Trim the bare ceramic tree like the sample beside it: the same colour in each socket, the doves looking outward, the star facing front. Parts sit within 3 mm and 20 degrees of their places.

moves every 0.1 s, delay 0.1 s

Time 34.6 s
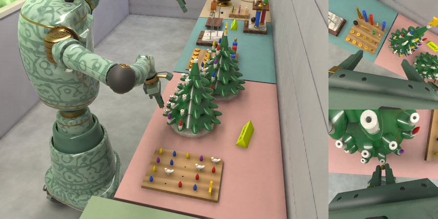C536 R498696533531595500501500400012e465621466 L527624652550587500501500400110e440587693

R503500500
hold
hold
hold
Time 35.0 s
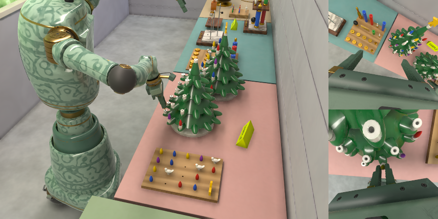C536 R500697533531595500501500400012e465621466 L527624652550587500501500400110e440587693

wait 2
R500500500
R501502501
R502503502
R502504501
R501505500
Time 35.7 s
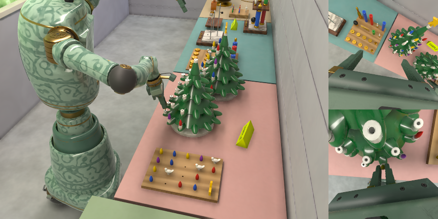C536 R501698534531595500501500400012e466622467 L527624653550587500501500400110e440587693

R499505500
R499505500
R500505500
R500504500
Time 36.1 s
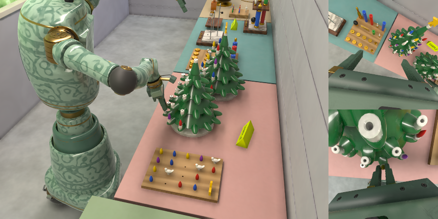C536 R501700534531595500501500400012e466623467 L527624652550587500501500400110e440587693

hold
hold
R499500500500500500511
hold
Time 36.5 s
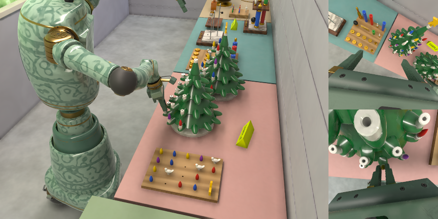C536 R500701534531595500501500400016e466623468 L527624652550587500501500400110e440587693

hold
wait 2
R497497500
R491493500
R485490496500501500500
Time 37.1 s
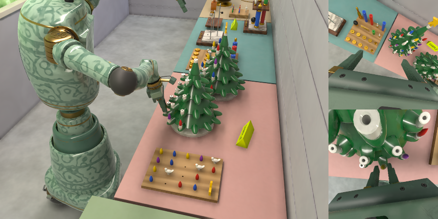C536 R500700534531595500501500400023e465623467 L527624652550587500501500400110e440587693

R480488489500502500500
R482491476500504500500
R489498462500504500503
R495504453500504500500
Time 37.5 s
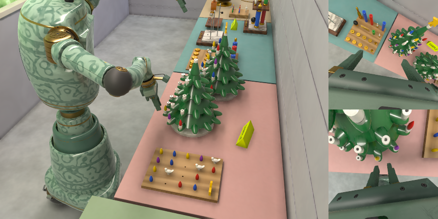C536 R492696526531595499497500400023e457621457 L527624653550587500501500400110e440587693

R498506449500505500500
R501505448500505500500e461496473
R503505448499504500500
R505505447499504500500
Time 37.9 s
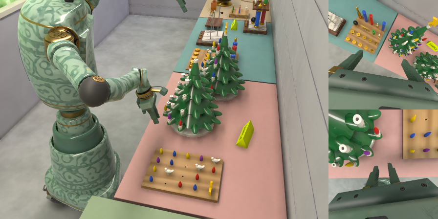C536 R492699504531595497490500400026e440620445 L527623652550587500501500400110e440586693

R507505447500505500500
R510505448500505500500
R511505448500505500503
R512504449500505500500
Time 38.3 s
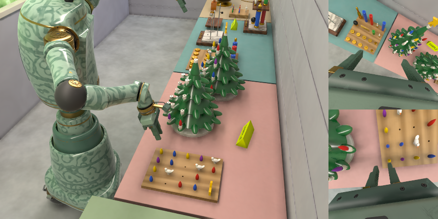C536 R495701480530595495484500401026e427619439 L527624652550587500501500400110e440587693

R513504449499505500500
R513507453499504500500
R512510458500504500500
R508511471
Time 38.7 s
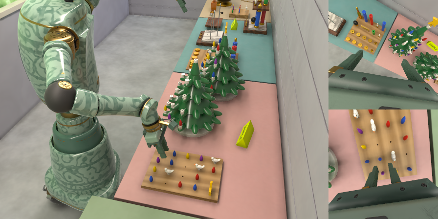C536 R501704458530595493477500403029e424619439 L527624652550587500501500400110e440587693

R504511486
R501509496
R500505499
hold
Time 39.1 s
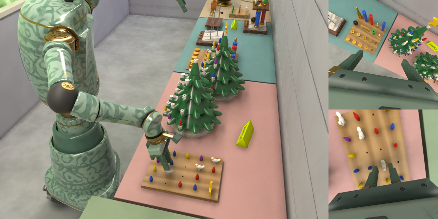C536 R502709452529595493476500403029e425620439 L527624652550587500501500400110e440586693

hold
hold
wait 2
R500504500
R500508500500501500497
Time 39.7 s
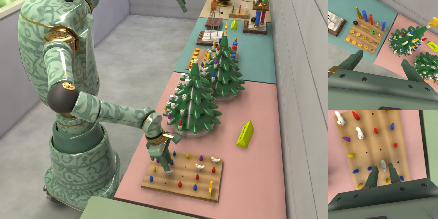C536 R502709452530595493476500403029e426621439 L527624652550587500501500400110e440586693

R499513500
R499516501500500500496e509502503
R500514500
R500509500500500499492
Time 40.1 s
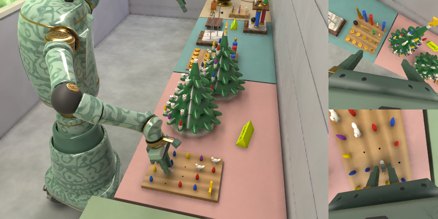C536 R502715453529595492475500403024e429622440 L527624652550587500501500400110e440587693

R499505500
R499501500500500500500
hold
hold
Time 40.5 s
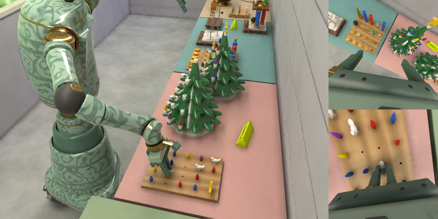C536 R502717452530595492475500403016e429622440 L527624652550587500501500400110e440587693

R500499500500500500491
hold
hold
R500494500
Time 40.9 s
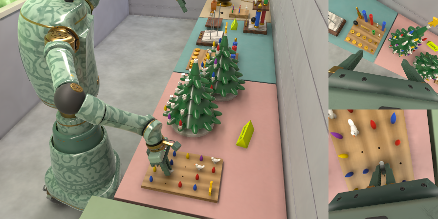C536 R502717452530595492475500403013e429622441 L527624652550587500501500400110e440587693

R499486501
R498476503500501500500
R497470508500502500500
R494475520500502500500
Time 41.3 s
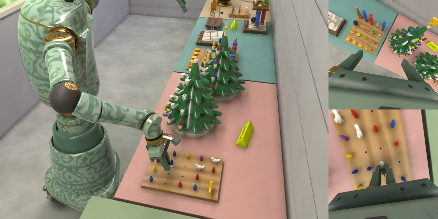C536 R502708454530595492474500404013e425620439 L527624652550587500501500400110e440587693

R491484533500503500500
R489490542500503500500
R487493548500503500500
R487495550500503500500
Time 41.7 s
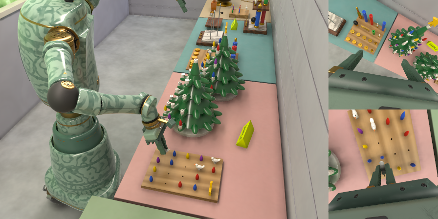C536 R497703472530595490469500405013e427620439 L527624652550587500501500400110e440587693

R488495551500503500500e525499509
R489494551501504501500
R491494550501504501500
R492495551500503500500
